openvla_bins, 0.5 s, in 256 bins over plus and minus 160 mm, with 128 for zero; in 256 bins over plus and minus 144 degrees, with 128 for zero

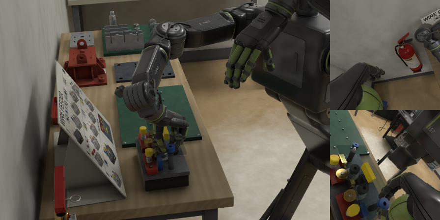R 12 99 1453, 4 89 46, 74 -34 58, 17, tips 15 30 124, 24 61 125, 7 64 125, -10 42 56, -22 42 51. L 188 -81 1166, 4 88 48, 85 -28 45, 96, tips 15 12 123, 21 -106 124, 4 -106 125, -13 -107 122, -28 -104 102. Base. Camera 1766, -4 -88 -47

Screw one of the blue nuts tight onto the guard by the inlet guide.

129 128 129 130 176 154 6 128 126 129 128 128 128 128 128 128 128 128 128 128 128 128 128 128 128 128 128 128 255 128 128 128 128 128 128 128 128 128 128 128 128 128 128 128 128 128 128
